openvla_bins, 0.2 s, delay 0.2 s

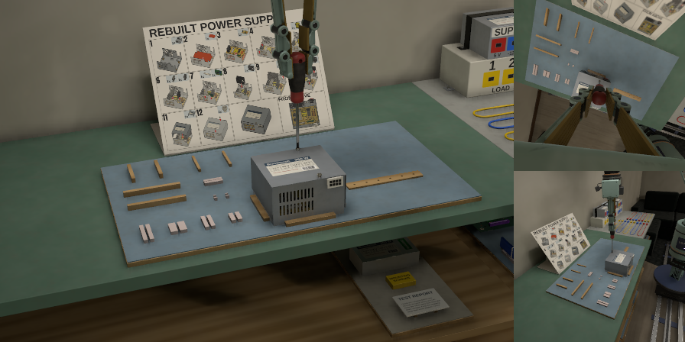R 76 -210 1556, 4 91 42, 87 -24 43, 30. Base. Camera 816, -3 -89 -46

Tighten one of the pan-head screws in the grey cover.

130 128 128 130 183 157 31 128 128 128
